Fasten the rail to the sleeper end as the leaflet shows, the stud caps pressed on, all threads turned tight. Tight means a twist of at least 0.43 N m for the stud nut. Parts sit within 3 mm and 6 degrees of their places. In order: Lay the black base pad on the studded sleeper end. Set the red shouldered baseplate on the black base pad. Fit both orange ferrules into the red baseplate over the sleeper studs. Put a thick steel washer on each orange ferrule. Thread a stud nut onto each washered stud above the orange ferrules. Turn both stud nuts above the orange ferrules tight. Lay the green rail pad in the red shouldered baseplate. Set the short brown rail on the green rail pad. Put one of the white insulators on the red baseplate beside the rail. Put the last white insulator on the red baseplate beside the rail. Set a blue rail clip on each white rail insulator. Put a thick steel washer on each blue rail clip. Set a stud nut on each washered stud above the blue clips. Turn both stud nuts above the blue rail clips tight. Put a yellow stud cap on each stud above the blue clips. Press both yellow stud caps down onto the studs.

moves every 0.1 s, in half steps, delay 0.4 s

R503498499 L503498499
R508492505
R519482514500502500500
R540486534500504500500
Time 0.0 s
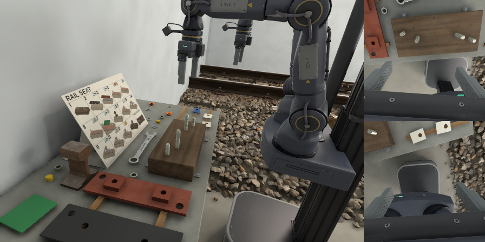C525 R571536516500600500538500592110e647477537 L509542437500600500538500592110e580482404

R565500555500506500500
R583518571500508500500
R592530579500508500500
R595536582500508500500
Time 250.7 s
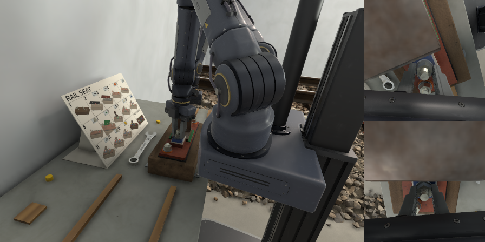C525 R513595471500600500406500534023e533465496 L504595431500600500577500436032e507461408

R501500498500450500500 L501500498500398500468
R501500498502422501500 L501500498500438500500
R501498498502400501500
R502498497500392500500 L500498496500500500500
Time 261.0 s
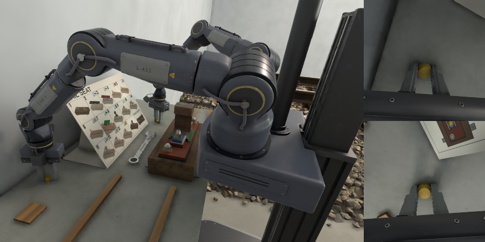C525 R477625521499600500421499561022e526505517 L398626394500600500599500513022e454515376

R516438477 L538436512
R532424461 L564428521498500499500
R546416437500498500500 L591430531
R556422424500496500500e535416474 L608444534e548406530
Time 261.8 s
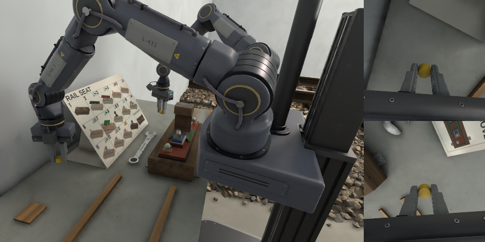C525 R484604511499600500420500560022e535481512 L413605400499600500599501513022e463486379

R565430411498496499500 L619456539
R563432414498496499500 L619454539
R556446424500496500500 L617456540
R548464434500496500500 L617456540
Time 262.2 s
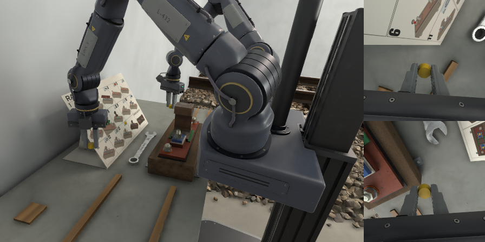C525 R497589493500600500418500557022e543465503 L437596408499600500599501513022e476470386

R534486453 L617456540
R520504472 L617456540
R508508486 L617456540
L618458541
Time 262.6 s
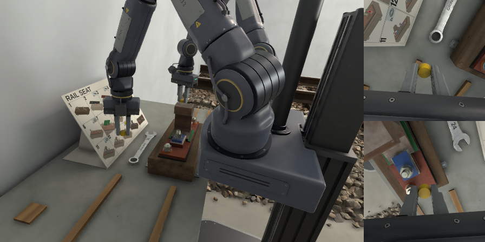C525 R510576476499600500416499555022e553454494 L462587417499600499599501513022e493458391

L610468535
L594482530
R501500498 L561502519e538500519
L531516510e518508523
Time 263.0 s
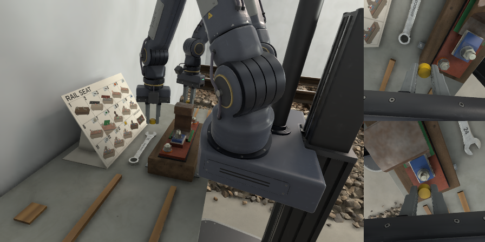C525 R513576471500600500416500554022e552453493 L487577425500600499599501513022e510450393

L512514503
hold
R501498498
hold
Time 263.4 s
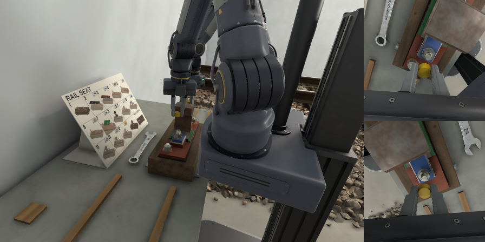C525 R514576471500600500416500554022e552453493 L503575431500600499599500513022e520449397

L501500498
hold
hold
L499500497
hold
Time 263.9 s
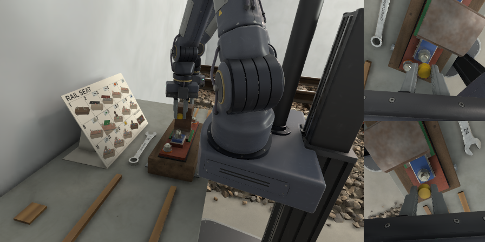C525 R513576471500600500416500554022e552453493 L504577432500600499599500513022e520450397

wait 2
R500516496 L503518495
R500536496 L503536492502500501500
R500548496 L501548494
R502546497 L500546496
R502538497 L502540497
R502526497 L501526498
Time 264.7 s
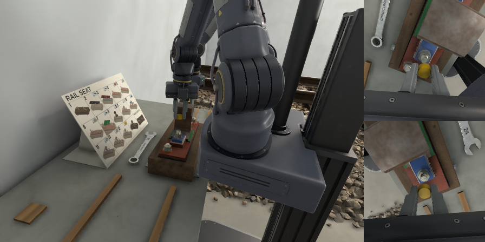C525 R513579471500600500416500554022e548455494 L504580431500600499599500513022e519452400

R501518498 L503520499
R501514498 L501516498
R501508498501500498500
R501502498 L501502498
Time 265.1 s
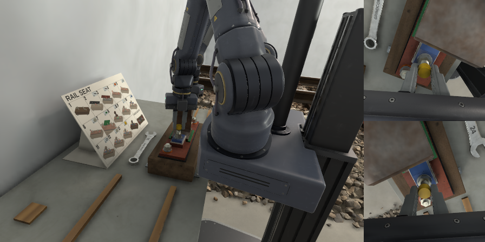C525 R513588471500600499416500554022e539459494 L504589431500600500599500513022e516457407

hold
hold
R501500498500500500510 L501500498501500498510
hold
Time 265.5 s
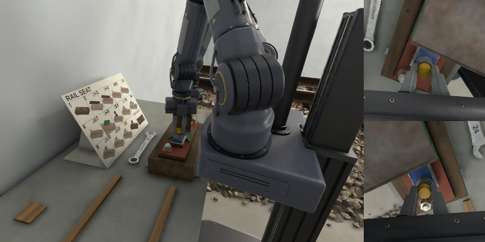C525 R513591471500600500416500554022e536461493 L504591431500600500599500513022e515458408

L501500498500500500500
hold
hold
hold
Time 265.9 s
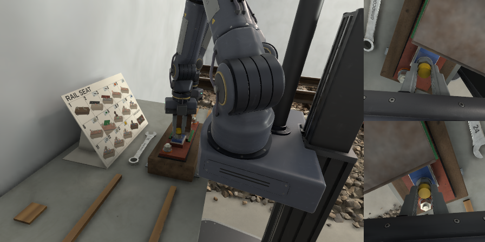C525 R513591471500600500416500554022e536461493 L504591431500600501599500513022e514458408

R501496498 L502496497
R501488498 L502488497
R501482498 L501480498
R501480498 L501478498
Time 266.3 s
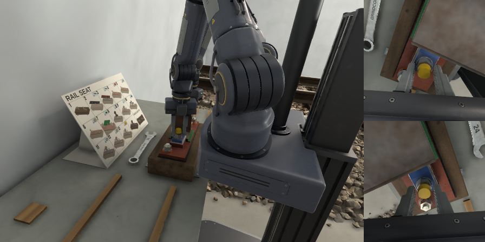C525 R513591471500600500416500554032e536461494 L504591431500600500599500513032e515458408

R502484497 L501482498
R501490498 L501490498
R501496498
hold
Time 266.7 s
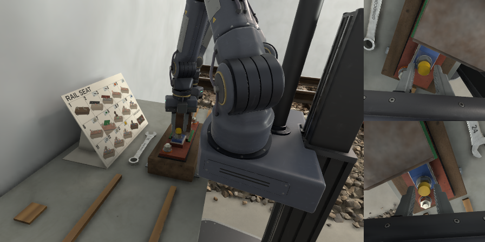C525 R513588471500600500416500554032e540459494 L504588431500600500599500513032e516456406

R501498498500500500468 L501498498500500500468
hold
hold
hold
hold
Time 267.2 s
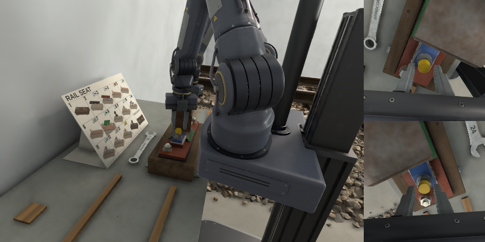C525 R513587471500600500416500554032e541459494 L504587431500600500599500513032e516455405

hold
hold
hold
L501500498
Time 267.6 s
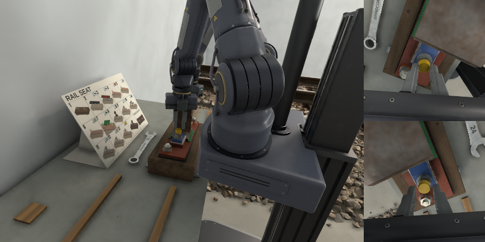C525 R513587471501600500416501554015e541459494 L504587431500600500599500513005e516455405

L501504498
L501508498
L501512498
R502500497 L501514498
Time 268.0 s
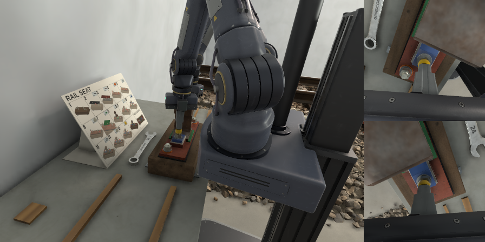C525 R513587471501600500416501554000e541459494 L504587431500600500599500513000e516455405

R501504498 L501520498
R501510498 L501524498
R500512500 L501526498
R500512500
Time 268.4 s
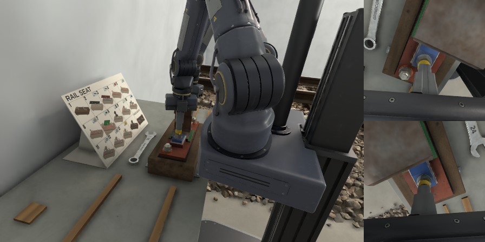C525 R513587471500600500416500554000e541458494 L504588431500600500599500513000e516456406

R500516500
R500522500
hold
hold
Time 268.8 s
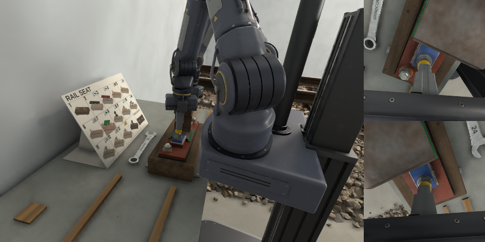C525 R513588470500600500416500554000e539459494 L504588431500600500599500513000e516456406

R500504500 L501508498
R500484500498500499540 L501486498500500500540
R500450500500500500540 L501452498500500500540
R501416498502500501540 L502418497501500498540
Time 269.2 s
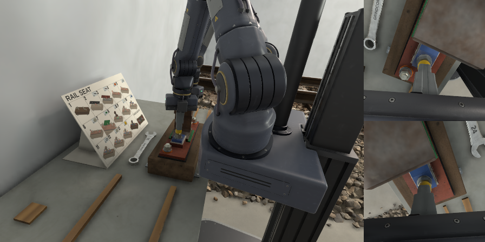C525 R513588470500600500416500554000e539459494 L504588431499600500599501513000e516456406

R504394498502500501540 L503396495503500499540
R504394498500500500540 L503394495500500500540
R502402497498500499540 L501402498499500502540
R499416497498500499540 L501418498500500500539e525474438
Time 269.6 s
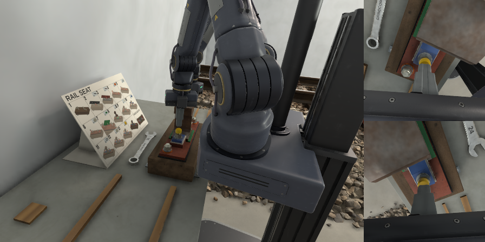C525 R513579471500600500416500554009e549454493 L504579431500600500599500513012e519451398

R501440498500500500528 L499442497
R501460498 L501462498
R501480498 L501482498
hold
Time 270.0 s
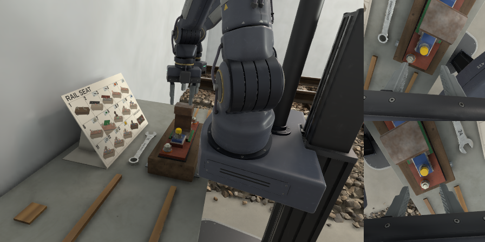C525 R513559471500600500416500554067e568447487 L504559431500600501599500513069e524442381

R501500498
hold
hold
hold
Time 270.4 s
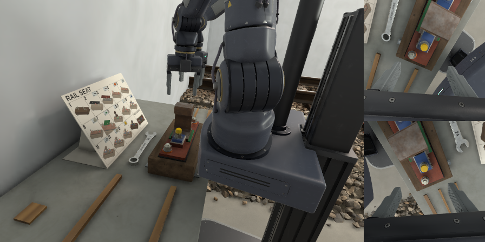C525 R513553471500600500416500554080e572446485 L504554431500600501599500513080e525441377

hold
R503502499
hold
hold
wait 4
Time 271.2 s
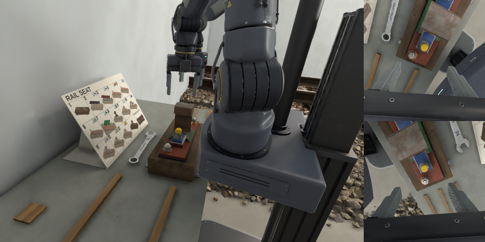C525 R513554471500600500416500554080e572446485 L504554431500600501599500513080e525441377

hold
hold
hold
hold
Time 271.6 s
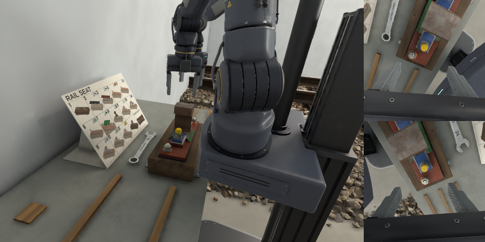C525 R513554471500600500416500554080e572446485 L504554431500600501599500513080e525441377

hold
hold
hold
hold
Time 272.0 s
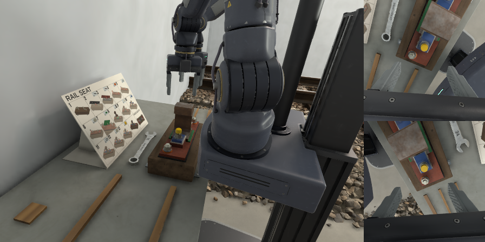C525 R513554471500600500416500554080e572446485 L504554431500600501599500513080e525441377

done
